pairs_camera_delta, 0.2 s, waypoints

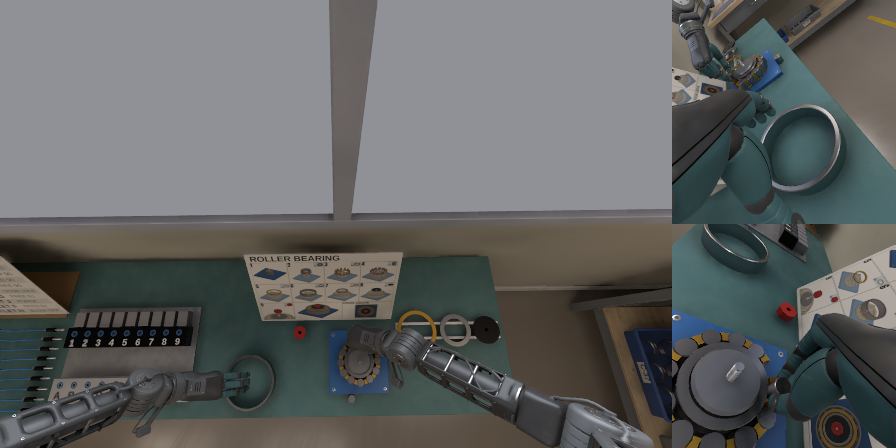R 66 355 903, 0 36 93, -96 -26 10, 8, tips 15 30 124, 16 61 126, 7 45 63, -10 42 56. L -321 446 827, 0 36 93, -100 1 -1, 96, tips 15 30 113, 21 -123 113, 4 -123 114, -13 -124 111. Base. Head 0 69. Camera 1031, 0 -36 -93

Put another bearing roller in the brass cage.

R: position x=+0 y=+1 z=+0 grip=-8 thumb thumb_x=+1 thumb_y=+13 thumb_z=-4 index index_x=+2 index_y=-13 index_z=-4 ring ring_x=+0 ring_y=+0 ring_z=+0 | L: position x=+0 y=+0 z=+0 thumb thumb_x=+0 thumb_y=+0 thumb_z=+0 index index_x=+0 index_y=+0 index_z=+0 | base forward=+0 left=+0 turn_left=+0.0
